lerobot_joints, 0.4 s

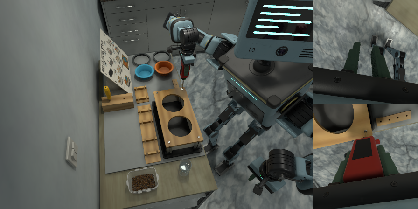R joints 142 64 -77 132 -57 107 -85, 321 -265 1114, 0 1 -100, -35 -93 -1, 42. L joints 153 68 -109 119 109 -96 50, 411 335 1052, 0 0 -100, 0 -100 0, 22. Torso joints 403. Base. Camera 834 319 1858, -29 -51 -81, -86 52 -2
{"right_j1.pos": 142.1, "right_j2.pos": 63.8, "right_j3.pos": -77.3, "right_j4.pos": 131.5, "right_j5.pos": -57.1, "right_j6.pos": 107.0, "right_j7.pos": -84.9, "right_grip.pos": 38, "left_j1.pos": 153.2, "left_j2.pos": 67.9, "left_j3.pos": -109.2, "left_j4.pos": 118.9, "left_j5.pos": 108.6, "left_j6.pos": -96.3, "left_j7.pos": 50.0, "left_grip.pos": 20, "t1.pos": 403.0, "forward.pos": 0.0, "left.pos": 0.0, "turn_left.pos": 0.0}

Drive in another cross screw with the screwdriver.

{"right_j1.pos": 141.9, "right_j2.pos": 63.4, "right_j3.pos": -77.5, "right_j4.pos": 131.8, "right_j5.pos": -56.8, "right_j6.pos": 107.1, "right_j7.pos": -84.4, "right_grip.pos": 29, "left_j1.pos": 153.2, "left_j2.pos": 67.9, "left_j3.pos": -109.2, "left_j4.pos": 118.9, "left_j5.pos": 108.6, "left_j6.pos": -96.3, "left_j7.pos": 50.1, "left_grip.pos": 20, "t1.pos": 402.9, "forward.pos": 0.0, "left.pos": 0.0, "turn_left.pos": 0.0}
